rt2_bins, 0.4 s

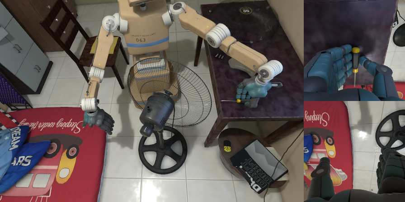R 661 -428 626, 4 -17 -98, 20 97 -16, 156, tips 0 -96 181, 43 93 184, 14 93 184, -14 93 184, -43 93 184. L 710 524 777, -2 -1 -100, 99 -17 -2, 21, tips 0 28 180, 43 -19 184, 14 -19 184, -14 -19 184, -43 -19 184. Camera 1179 -23 1695, -52 -1 -86, 12 99 -9

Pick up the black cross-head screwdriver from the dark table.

0 128 128 128 128 128 128 0 128 128 128 128 128 128 128 128 128 128 128 128 128 128 128 126 128 130 127 118 128 246 128 128 128 128 128 128 128 128 128 128 128 128 128 128 128
